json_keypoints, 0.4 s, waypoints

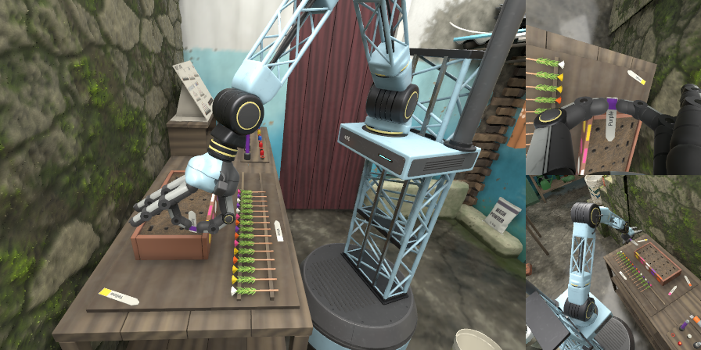R 792 257 177, 40 10 -91, 91 -12 39, 11, tips 0 -20 158, 30 115 165, 0 14 160, -30 118 163. Camera 812 753 553, -31 -84 -44, -94 33 4
{"arm": {"points": [743.2, 244.7, 286.0, 777.7, 259.0, 171.0, 805.7, 255.3, 183.0], "thumb": [0.0, -20.0, 157.7], "index": [30.3, 114.8, 165.3], "middle": [0.0, 14.0, 159.8], "ring": [-30.3, 117.9, 163.0]}}

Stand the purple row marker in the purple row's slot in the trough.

{"arm": {"points": [715.0, 149.4, 321.0, 791.5, 165.7, 228.9, 808.8, 152.4, 245.0], "thumb": [0.0, -18.8, 156.8], "index": [30.3, 115.8, 164.3], "middle": [0.0, 12.1, 158.8], "ring": [-30.3, 116.4, 164.4]}}
